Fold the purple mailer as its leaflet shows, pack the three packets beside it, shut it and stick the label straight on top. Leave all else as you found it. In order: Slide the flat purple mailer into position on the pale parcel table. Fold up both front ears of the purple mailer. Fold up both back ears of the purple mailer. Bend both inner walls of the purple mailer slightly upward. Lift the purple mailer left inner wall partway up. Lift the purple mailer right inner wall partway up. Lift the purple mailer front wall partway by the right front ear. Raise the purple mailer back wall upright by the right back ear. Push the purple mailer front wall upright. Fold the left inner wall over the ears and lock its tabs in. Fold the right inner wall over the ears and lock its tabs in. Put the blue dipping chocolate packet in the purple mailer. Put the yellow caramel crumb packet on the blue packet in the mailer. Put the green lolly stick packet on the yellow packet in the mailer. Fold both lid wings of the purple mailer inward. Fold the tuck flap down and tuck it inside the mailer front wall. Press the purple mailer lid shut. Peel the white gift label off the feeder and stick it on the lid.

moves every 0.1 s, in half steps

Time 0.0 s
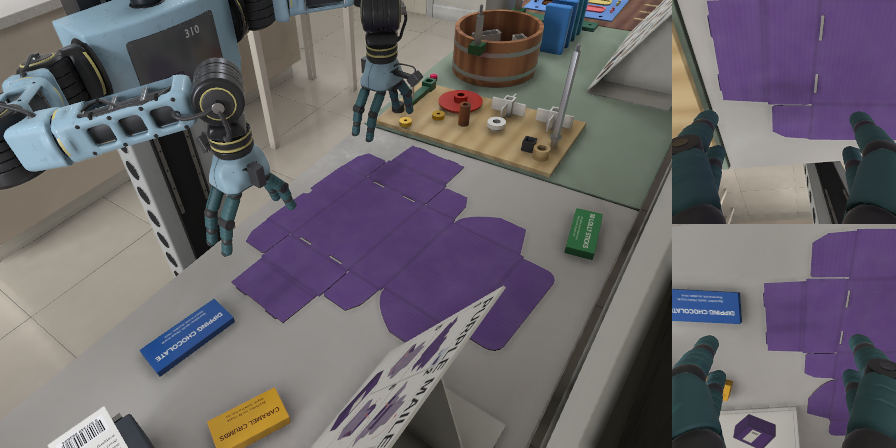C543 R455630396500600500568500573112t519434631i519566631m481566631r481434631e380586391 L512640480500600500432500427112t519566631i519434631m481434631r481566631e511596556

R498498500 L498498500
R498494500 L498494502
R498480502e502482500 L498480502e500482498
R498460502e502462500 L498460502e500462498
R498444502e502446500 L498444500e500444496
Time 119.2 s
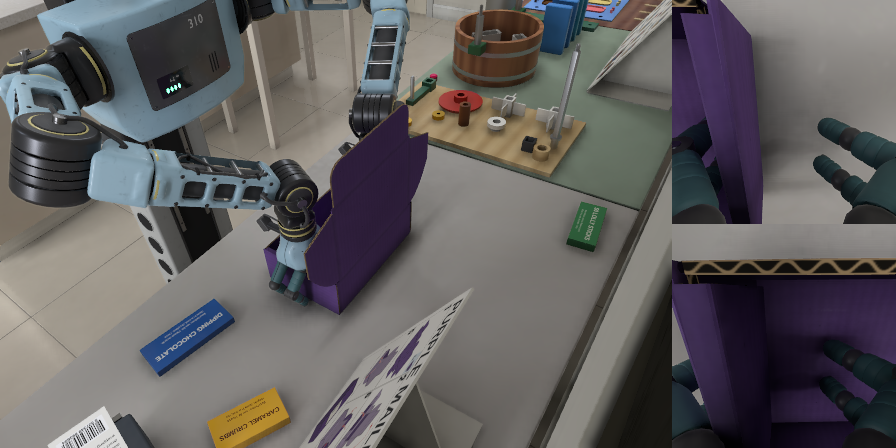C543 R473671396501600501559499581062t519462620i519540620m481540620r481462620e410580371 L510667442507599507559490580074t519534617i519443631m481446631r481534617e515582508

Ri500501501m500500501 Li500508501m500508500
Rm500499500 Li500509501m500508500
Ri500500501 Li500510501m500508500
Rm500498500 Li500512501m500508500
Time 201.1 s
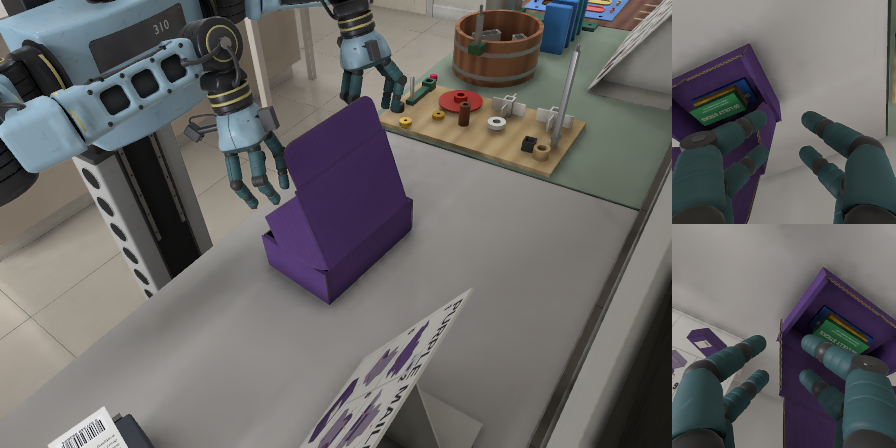C543 R463620398520595478519518596030t519477631i519523631m481523631r481478631e393574362 L507618450521596480587491549029t519523631i519477631m481478631r481523631e500589533

L474524458
L488516482
hold
hold
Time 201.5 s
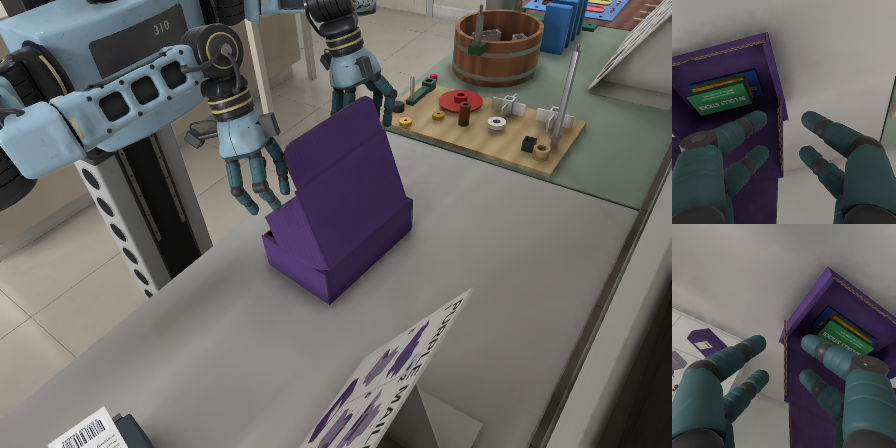C543 R463620397520595478519519596030t519477631i519523631m481523631r481478631e393574362 L504621444523596482581491558029t519523631i519477631m481478631r481523631e501591527

hold
hold
R504514498500502500500t500506500i500495500m500495500r500504500 L502512494498498502500t500495500i500504500m500504500r500495500
R510528496500504498500 L506526490496496502500
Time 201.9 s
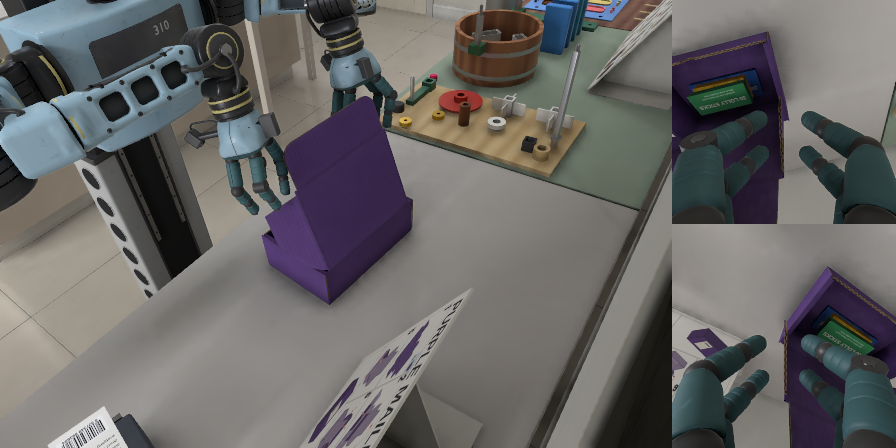C543 R464621397520595478519519596028t519478631i519522631m481522631r481478631e393574362 L504621444523596482581492558028t519522631i519478631m481478631r481522631e501591527

R514538494500506498500t500506500i500495500m500495500r500505500 L510538488t500495500i500504500m500504500
R516542492t500506500i500495500m500495500r500504500 L512542488498496500500t500495500i500504500m500504500r500495500
R514540492t500506500i500495500m500495500r500504500 L510538488t500495500i500504500m500504500r500495500
R510536492t500506500i500495500m500495500r500504500 L510536490t500495500i500504500m500504500
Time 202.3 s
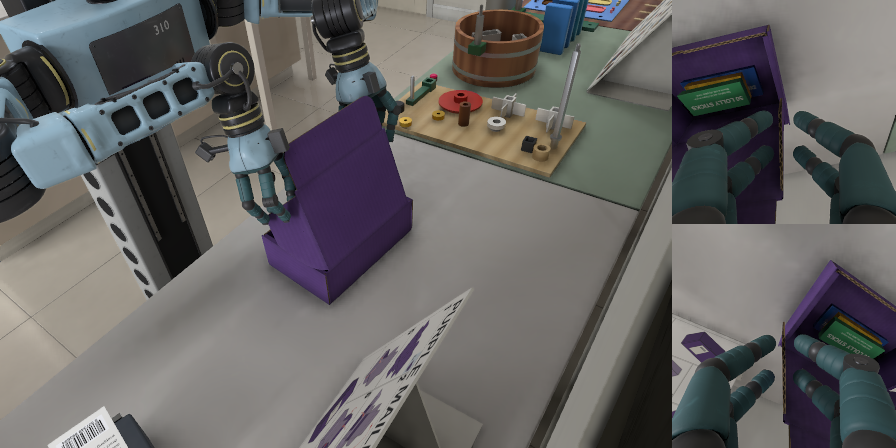C543 R466626396520595477522518596015t519485631i519517631m481517631r481483631e394577362 L506627442522596481580493559017t519516631i519482631m481483631r481517631e500593526

R508528494t500506500i500495500m500495500r500504500 L506528492t500495500i500504500m500504500r500495500
R504520494t500506500i500495500m500495500r500504500 L504520496t500495500i500504500m500504500r500495500
Rt500506500i500495500m500495500r500504500 L502510498t500495500i500504500m500504500r500495500
Rt500500499i500495500m500495500r500504500 Lt500495500i500504500m500504500r500495500
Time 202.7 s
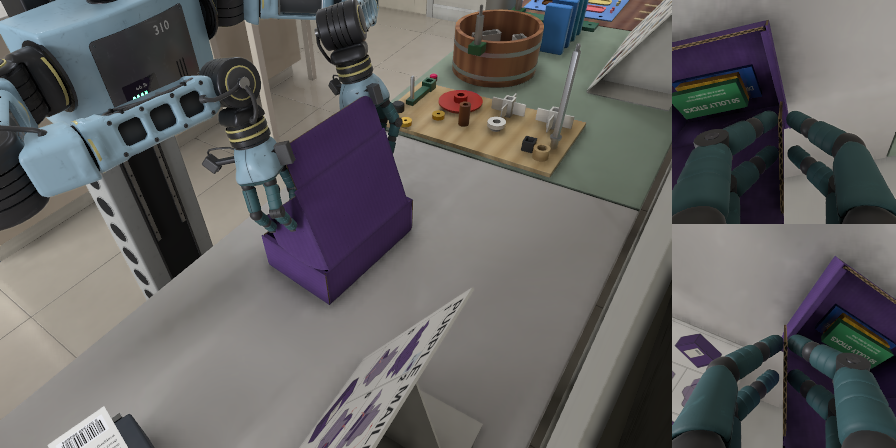C543 R467631395520595477522518596003t519493632i519511631m481511631r481487631e395579362 L507631441523596481580493560007t519510631i519487631m481487631r481511631e500595526

Ri500499500m500495500r500504500 Lt500495500i500504500m500504500r500495500
R500500500502502500500i500501500m500500499r500504501 L498500500500498500500i500499500m500504500r500495500
R502498502506512498500i500501500m500501500r500504500 L500498498500494502500i500501500m500501500r500499500
R504498504510524498500i500498499m500498499r500501499 L500496496500490506500t500492495i500514494m500512494r500489494
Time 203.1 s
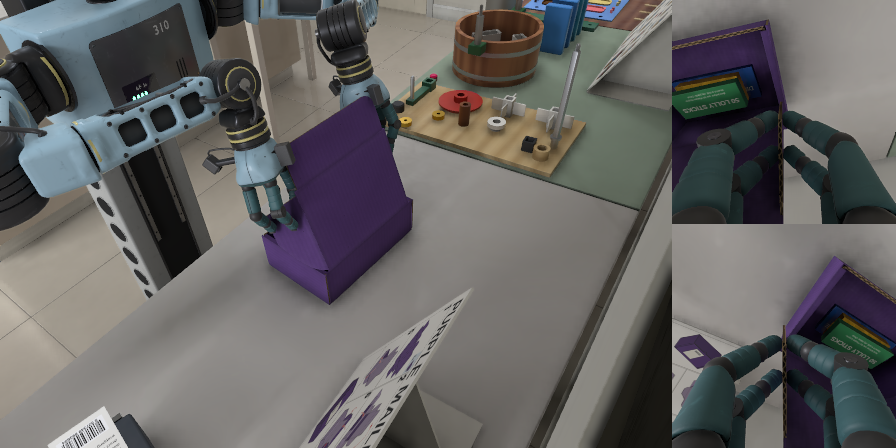C543 R468631395520595478523518596003t519491631i519510631m481509631r481492632e395579362 L508632441523596481579493560001t519505632i519488631m481490631r481507631e500595526

R508496508514534496500t500508497i500487494m500485494r500511494 L498494492500486508500t500485491i500525487m500523487r500478487
R510494510516540496500t500515492i500476487m500475486r500522487 L498492490500482510500t500480487i500530481m500529481r500473481
R510494512516544496500t500520489i500472482m500469480r500529481 L496490490500480510500i500528482m500528482r500474482
R510494514516546494500m500471481e514498508 L496490490500478510500
